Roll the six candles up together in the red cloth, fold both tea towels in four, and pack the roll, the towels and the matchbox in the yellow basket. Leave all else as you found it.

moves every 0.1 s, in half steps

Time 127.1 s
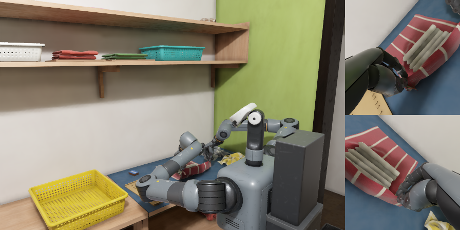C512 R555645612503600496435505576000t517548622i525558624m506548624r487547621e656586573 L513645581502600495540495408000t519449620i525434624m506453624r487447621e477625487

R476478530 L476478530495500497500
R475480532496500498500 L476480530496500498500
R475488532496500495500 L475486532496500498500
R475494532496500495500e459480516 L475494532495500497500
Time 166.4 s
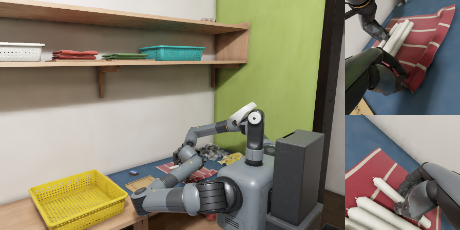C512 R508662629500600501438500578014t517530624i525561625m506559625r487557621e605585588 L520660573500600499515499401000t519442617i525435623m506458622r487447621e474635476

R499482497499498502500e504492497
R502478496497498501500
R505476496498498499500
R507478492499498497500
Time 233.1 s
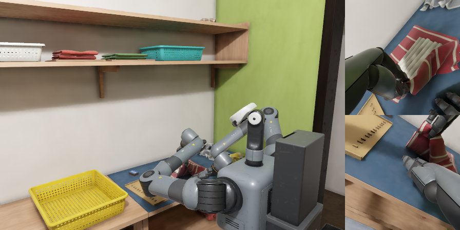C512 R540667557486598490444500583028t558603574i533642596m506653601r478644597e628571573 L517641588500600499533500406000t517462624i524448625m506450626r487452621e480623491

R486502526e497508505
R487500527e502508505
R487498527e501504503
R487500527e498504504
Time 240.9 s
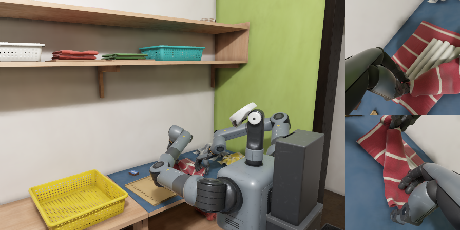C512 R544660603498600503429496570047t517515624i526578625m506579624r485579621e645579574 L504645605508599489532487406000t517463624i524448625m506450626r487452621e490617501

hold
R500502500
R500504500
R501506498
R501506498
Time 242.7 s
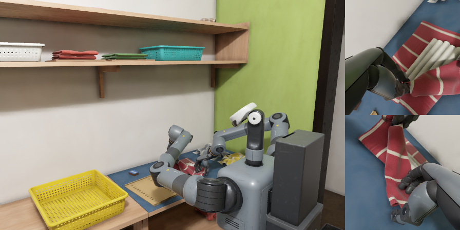C512 R544662603499600501428499570047t517515624i526578625m506579624r485579621e643579574 L504645605508599489532487406000t517463624i524448625m506450626r487452621e490617501

R500500500498500499500
hold
hold
R497500501t500503500i500497500m500497500r500497500
R496500503t500505500i500495500m500495500r500495500
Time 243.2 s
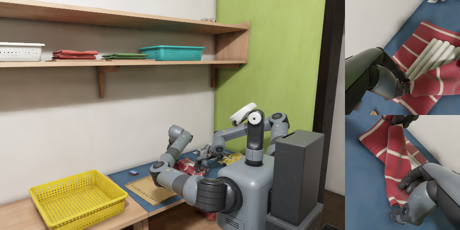C512 R544662603499600500428499570046t517515624i526578625m506578624r485578621e643579574 L504645605508599489532487406000t517463624i524448625m506450626r487452621e490617501

R495500504m500495500r500495500
R495500504t500505500i500495500m500495500r500495500
R495500504t500504500i500495500m500495500r500495500
R495500504t500504500i500495500m500495500r500495500
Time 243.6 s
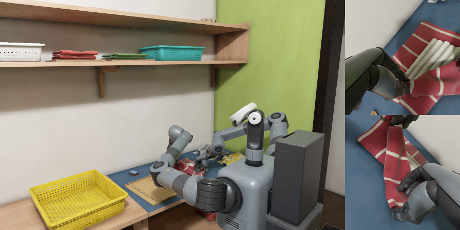C512 R543662603499600500429499570036t517519624i526572625m506572624r485573621e642579575 L504645605508599489532487406000t517463624i524448625m506450626r487452621e490617501

R495500504t500505500i500495500m500495500r500495500
R495500504t500505500i500495500m500495500r500495500
R495500504t500505500i500495500m500495500r500495500
R494500506t500506500i500495500m500495500r500495500
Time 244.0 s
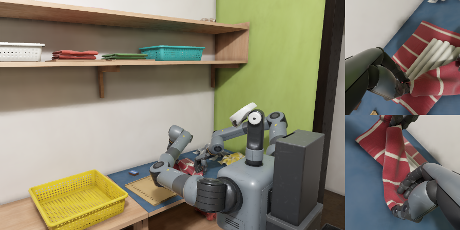C512 R542662604499600500428499570026t517524624i525566625m506566624r486566621e640578575 L504645605508599489532487406000t517463624i524448625m506450626r487452621e490617501

R494500506t500506500i499495500m500495500r500494500
R495500504t500506500i499495500m500495500r500494500
R496500503t500506500i499494500m500495500r501494500
R495500504t500507500i499494500m500495500r501494500
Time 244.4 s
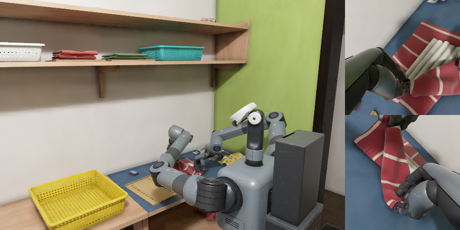C512 R541662605499600500429499570011t517531624i525559625m506558625r486558621e639578575 L504645605508599489532487406000t517463624i524448625m506450626r487452621e490617501

R495500504t500507500i499494500m500495500r501494500
R495502504t500507500i499494500m500495500r501494500
Rt500508499i499493499m500495500r501494500
Rt501509499i499493498m500495500r500495499
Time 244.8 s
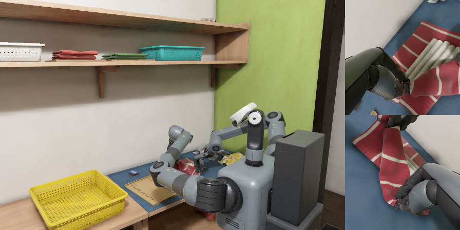C512 R540662606499600500429499570000t516537625i524552625m506552625r487551622e638578575 L504645605508599489532487406000t517463624i524448625m506450626r487452621e490617501

Rt501509499m500495500
Rt501508498m500498499
Rt502513496i499492497m500497498
Rt502518494i499489496m500495497
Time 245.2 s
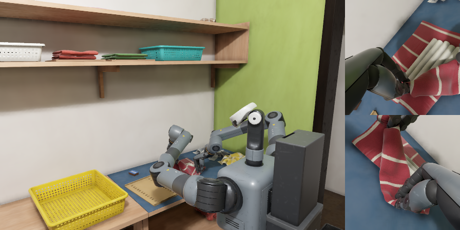C512 R540662606499600500429499570000t516537625i524551625m506551625r487548621e638578575 L504645605508599489532487406000t517463624i524448625m506450626r487452621e490617501

Rt502519494
hold
hold
R504498502
R504492505
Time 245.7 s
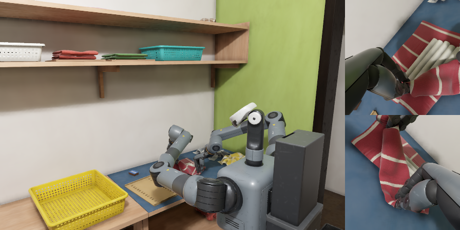C512 R540662607499600500429499570000t516538625i524551625m506551625r487548621e638578575 L504645605508599489532487406000t517463624i524448625m506450626r487452621e490617501

R504486505
R506480506
R506478506t503518494
R506478506501500498500
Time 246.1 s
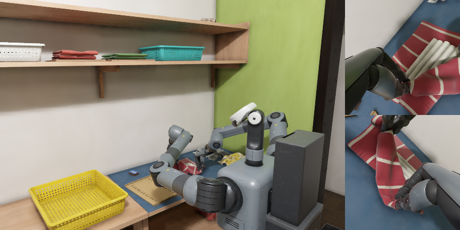C512 R542658608499600500429499570000t515538625i524551625m506551625r487548621e641578575 L504645605508599489532487406000t517463624i524448625m506450626r487452621e490617501

R508478507
R508478507
R504482505
R503488504
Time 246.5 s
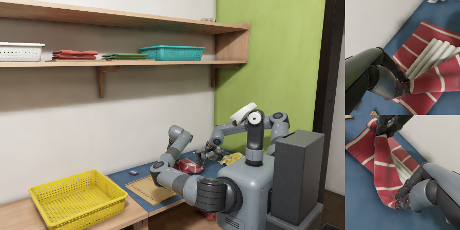C512 R543653609500600501428499570000t515538625i524551625m506551625r487548621e643579574 L504645605508599489532487406000t517463624i524448625m506450626r487452621e490617501

R501494503
hold
hold
hold
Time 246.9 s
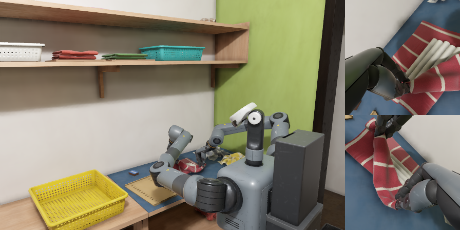C512 R543653609500600501428499570000t515538625i524551625m506551625r487548621e644579574 L504645605508599489532487406000t517463624i524448625m506450626r487452621e490617501

R502494505498502499500 L499500502
R500488512 L498502504
R499482518496502498500 L498506504498500499500
R501478523495502497500 L495506504
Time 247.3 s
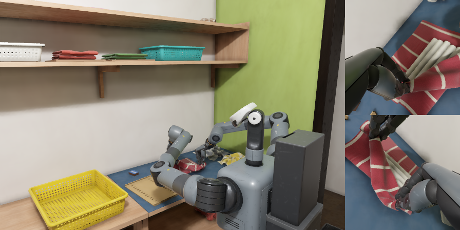C512 R543650612501600498430502571000t515538625i524551625m506551625r487548621e643578574 L503646606509599488532486406000t517463624i524448625m506450626r487452621e491617502

R498478529496502495500 L494506506498500499500
R494480531496502495500 L494506506498500499500
R492484532496502495500 L494506506498500499500
R491490534495502497500 L495506504498500499500
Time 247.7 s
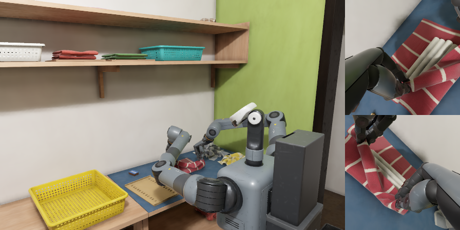C512 R542646619504600495431507572000t515538625i524551625m506551625r487548621e639577575 L502647607509599487532484407000t517463624i524448625m506450626r487452621e492617503

R489496533495502497500 L497506505499500497500
R486498533496502495500 L496506507499500497500
R483504532494500494500 L494506506498500499500
R481508531494500494500 L494506506498500499500
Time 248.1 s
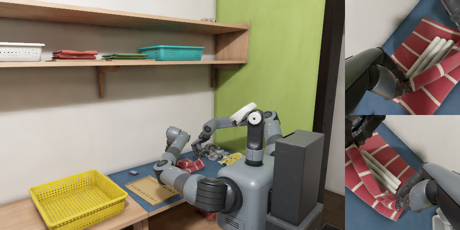C512 R539646626508599490432513572000t515538625i524551625m506551625r487548621e631577577 L501649609511598485532483407000t517463624i524448625m506450626r487452621e494617504

R482512529496502495500 L494508506498500499500
R484514530495502497500 L494506506498500499500
R485516528495502497500 L495506504498500499500
R485518524496502495500 L497506505498500499500
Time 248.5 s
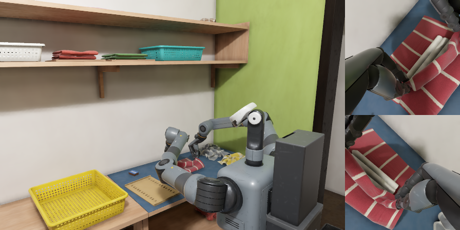C512 R535650633511598485433518572000t515538625i524551625m506551625r487548621e622579579 L500650610512598484532481407000t517463624i524448625m506450626r487452621e496616506

R487514516497502496500 L497504505498500499500
R492508511 L496502503
R499504506
L500500500
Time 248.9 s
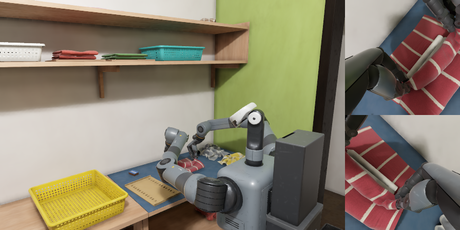C512 R534652635512598484434520572000t515538625i524551625m506551625r487548621e618581579 L500651611512598483531480407000t517463624i524448625m506450626r487452621e497616506

hold
hold
L498500504
R499500502 L495502504
L493504508
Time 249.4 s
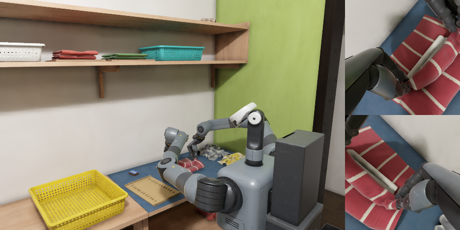C512 R534652635512598484434520572000t515538625i524551625m506551625r487548621e618581579 L499651611512598484532480407000t517463624i524448625m506450626r487452621e498615507

L492506510
L494504506
hold
hold
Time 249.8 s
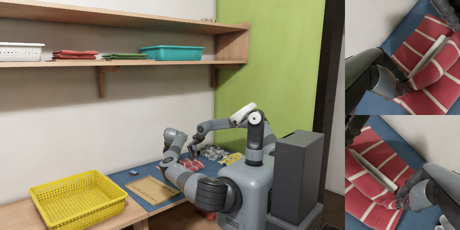C512 R534652635512598484434520572000t515538625i524551625m506551625r487548621e618581579 L498652613512598483532480407000t517463624i524448625m506450626r487452621e500615508

hold
R500500500501500503500 L502500501502498501500
R499500502504502505500 L501500503504498502500
R499502502510502508500 L497502505505500503500
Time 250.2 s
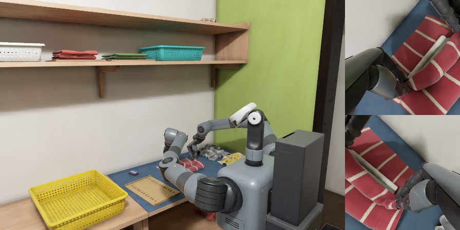C512 R534652635511598485434518573000t515538625i524551625m506551625r487548621e619581579 L498652613512598484532481407000t517463624i524448625m506450626r487452621e499615508

R497502501511502508500 L494504506505500503500
R498502504511504508500 L494504506504500505500
R496504507513504509500 L493504508504500505500
R493504508513502509500 L493504508505500503500
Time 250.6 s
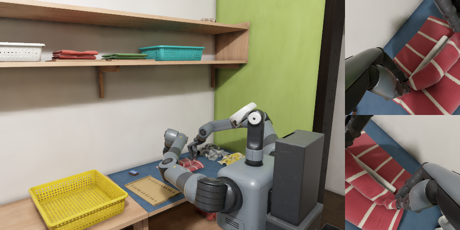C512 R533653637503600495435506576000t515538625i524551625m506551625r487548621e621579579 L497653615509599488533486407000t517463624i524448625m506450626r487452621e499616508

R493504508511502508500 L493504508505500503500
R492504510511504508500 L493502508505500503500
R492504511511502508500 L495502509504500505500
R491506513510502508500 L493504508504500505500
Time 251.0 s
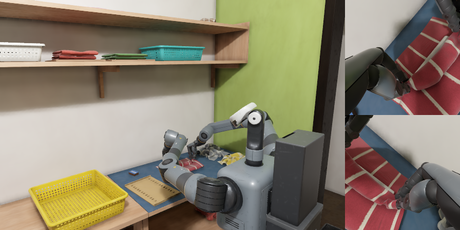C512 R531653639497600504436495577000t515538625i524551625m506551625r487548621e622578578 L495654617506599492533490406000t517463624i524448625m506450626r487452621e499617508

R491506513508502507500 L493504508505500503500
R491504513508500507500 L493504508504500502500
R492504511510500508500 L493502508504500502500
R493506512510502508500 L495500509505500503500
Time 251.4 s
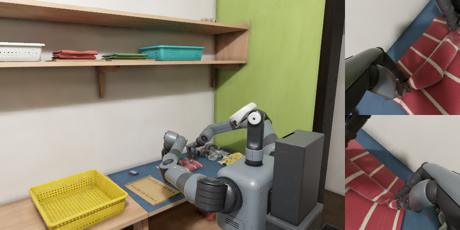C512 R529655642492599509437488577000t515538625i524550625m506551625r487548621e620578578 L494654618504600494533493406000t517463624i524448625m506450626r487452621e500617508

R493506512508502507500e492504502 L496502507
R492504511505502503500e494506503 L494504506503500504500
R495502509504502502500e496504503 L495502504
hold
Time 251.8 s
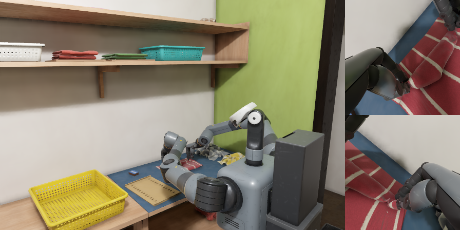C512 R527656645489598514439482577000t515538625i524550625m506551625r487548621e619579579 L493655620502600497534496406000t517462624i524448625m506450626r487452621e501617508

R500500500502500501500 L500500500
hold
hold
Rt503517494 Lm500506497
Rt502511496i500496498m500499498r500504501 Lt501490496i500505498m500501498r500496500
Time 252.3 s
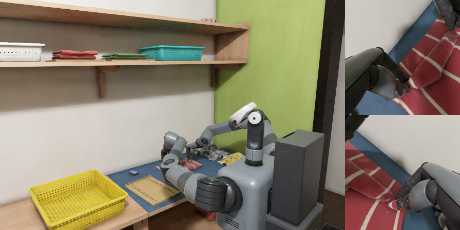C512 R527656645488598515439481577000t515538625i524550625m506551625r487548621e619579579 L493655620502600497534497406000t517462624i524448625m506450626r487452621e501617508

Rt502500498i501506500m500507499r499511501 Lt500500498i501493500m500492499r499492500
Rt501493499i501513500m500512500r499514500 Lt500507499i501489499m500487499r498483502
Rt502491499i501509498m500513500r499511500 Lt500510500i501486500m500487499r499488500
Ri501511500m500508501r499507500 Lt500508501i501492500m500492500r499493499
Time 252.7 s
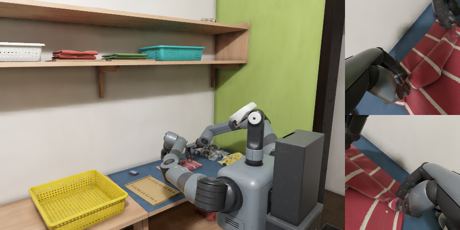C512 R527656645488598515439481577011t517533624i525559624m506561624r486561621e619579579 L493655620502600497534497406012t517467623i525438625m506439624r486438622e501617508

Rt500496500i500505500m500503500 Lm500497500r500498499
Li500501500
hold
hold
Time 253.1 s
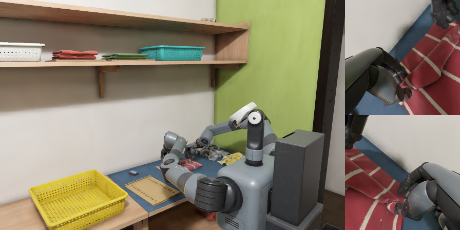C512 R527656645488598515439481577019t517529624i525564624m506564624r486564621e619579579 L493655620502600497534497406019t517471624i525436625m506436624r486436621e501617508

Rt500501500
hold
hold
R499500502503500504500 L498498504502500501500
R495498504506498506500 L494498506505500503500
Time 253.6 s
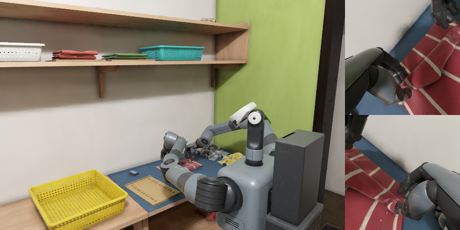C512 R527656645487598516439480577018t517530624i525564624m506564624r486564621e619579579 L492655620502600497534497406018t517471624i525436625m506436624r486436621e501617508

R493498508510498510500e501500498 L492500510507500504500
R492496510514498512500e503500499 L489500512508500507500
R493496512516498513500e500500500 L490498515510502508500
R492496511515498515500e497500501 L490498515511502508500
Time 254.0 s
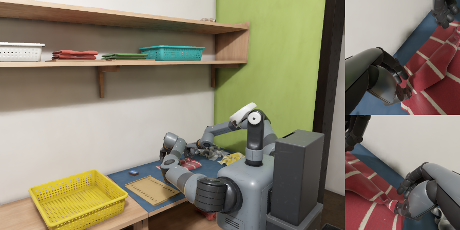C512 R525655647480595523440469574018t517530624i525564624m506564624r486564621e619579579 L490655623498600502533503406018t517471624i525436625m506436624r486436621e501618508

R491500509515498515500e501506503 L488500514511500508500
R492498511516498513500e506512506 L488500514511498508500
R492498514516498513500e503514506 L490498515511500508500
R491496516516498513500e495508504 L491494513511500506500
